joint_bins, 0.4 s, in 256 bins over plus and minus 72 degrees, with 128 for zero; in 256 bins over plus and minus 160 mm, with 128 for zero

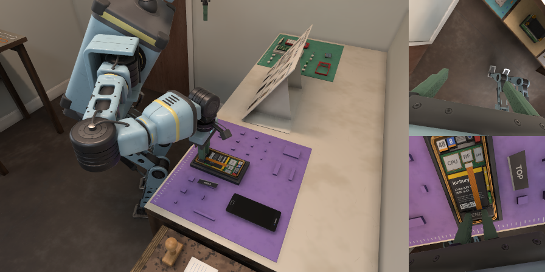R joints 117 92 -89 136 -93 86 -109, 335 -393 33, 0 1 -100, -46 -89 -1, 20. L joints 48 103 6 123 113 -102 35, 345 429 209, 0 0 -100, 0 -100 0, 110. Torso joints 333. Base. Camera 332 -1022 689, 0 74 -68, 100 0 0

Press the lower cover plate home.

126 128 127 127 126 125 128 46 126 129 129 128 129 129 128 255 128 128 128 128
